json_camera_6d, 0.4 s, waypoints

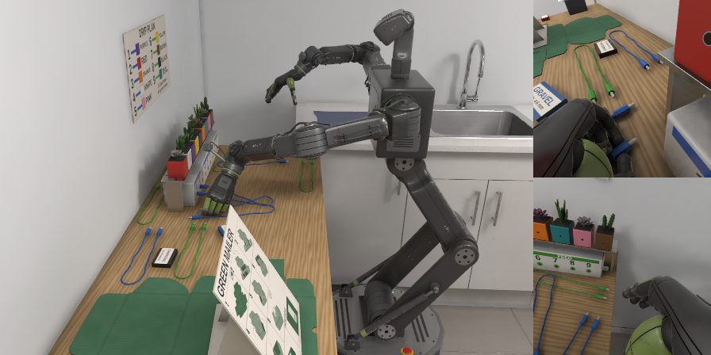R 60 -313 2063, -14 99 1, -94 -13 30, 96, tips 15 -12 123, 21 106 124, 4 106 125, -13 107 122, -28 104 102. L -195 111 1620, -42 80 43, 14 -41 90, 4, tips 18 -33 106, 19 -59 108, 6 -44 74, -10 -40 66, -21 -39 60. Base. Camera 764, -1 -91 -41
{"right": {"position": [0.060, -0.313, 2.063], "rotation": [-0.302, -0.034, -0.953, -0.944, -0.131, 0.304], "gripper": 0.096, "thumb": [0.015, -0.012, 0.123], "index": [0.021, 0.106, 0.124], "middle": [0.004, 0.106, 0.125], "ring": [-0.013, 0.107, 0.122], "little": [-0.028, 0.104, 0.102]}, "left": {"position": [-0.195, 0.111, 1.620], "rotation": [-0.895, -0.441, -0.064, 0.138, -0.411, 0.901], "gripper": 0.004, "thumb": [0.018, -0.033, 0.106], "index": [0.019, -0.059, 0.108], "middle": [0.006, -0.044, 0.074], "ring": [-0.010, -0.040, 0.066], "little": [-0.021, -0.039, 0.060]}, "base": [0.000, 0.000, 0.000]}

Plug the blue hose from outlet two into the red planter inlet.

{"right": {"position": [0.060, -0.313, 2.063], "rotation": [-0.302, -0.034, -0.953, -0.944, -0.130, 0.304], "gripper": 0.096, "thumb": [0.015, -0.012, 0.123], "index": [0.021, 0.106, 0.124], "middle": [0.004, 0.106, 0.125], "ring": [-0.013, 0.107, 0.122], "little": [-0.028, 0.104, 0.102]}, "left": {"position": [-0.195, 0.115, 1.621], "rotation": [-0.897, -0.438, -0.062, 0.139, -0.412, 0.901], "gripper": 0.000, "thumb": [0.019, -0.040, 0.102], "index": [0.020, -0.051, 0.103], "middle": [0.006, -0.044, 0.071], "ring": [-0.010, -0.040, 0.063], "little": [-0.020, -0.039, 0.057]}, "base": [0.000, 0.000, 0.000]}
